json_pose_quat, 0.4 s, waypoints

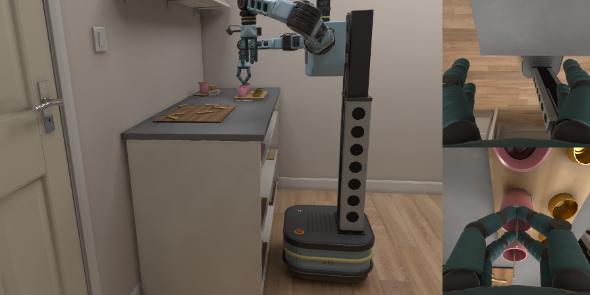R 493 -537 921, -1 16 -99, -100 -7 0, 0, tips 18 -6 132, 19 7 131, -19 6 131, -19 -7 131. L 350 289 1095, 0 0 -100, 0 -100 0, 112, tips 19 66 131, 19 -66 131, -19 -66 131, -19 66 131. Base. Camera 151 1846 1171, 20 -94 -27, -98 -20 -4
{"right": {"position": [0.493, -0.537, 0.921], "rotation": [0.056, -0.727, 0.681, 0.060], "gripper": 0.000, "thumb": [0.018, -0.006, 0.132], "index": [0.019, 0.007, 0.131], "middle": [-0.019, 0.006, 0.131], "ring": [-0.019, -0.007, 0.131]}, "left": {"position": [0.350, 0.289, 1.095], "rotation": [0.000, -1.000, 0.000, 0.001], "gripper": 0.112, "thumb": [0.019, 0.066, 0.131], "index": [0.019, -0.066, 0.131], "middle": [-0.019, -0.066, 0.131], "ring": [-0.019, 0.066, 0.131]}, "base": [0.000, 0.000, 0.000]}

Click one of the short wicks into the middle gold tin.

{"right": {"position": [0.493, -0.536, 0.929], "rotation": [0.057, -0.728, 0.681, 0.058], "thumb": [0.018, -0.003, 0.130], "index": [0.019, 0.002, 0.130], "middle": [-0.019, 0.002, 0.130], "ring": [-0.019, -0.003, 0.130]}, "left": {"position": [0.349, 0.290, 1.095]}, "base": [0.000, 0.000, -0.001]}
